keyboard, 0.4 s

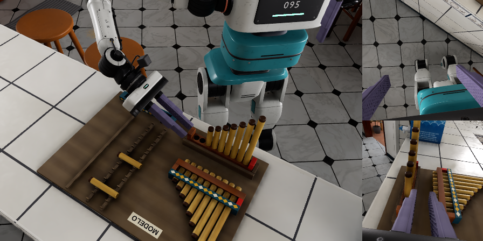R 34 648 501, 75 47 -46, -52 0 -86, 23. L 457 467 693, 0 100 0, -99 0 -17, 128. Base. Camera 1668, 3 77 63, 100 -4 0

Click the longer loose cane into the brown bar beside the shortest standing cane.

R> a116 f19 s58 i6 j11
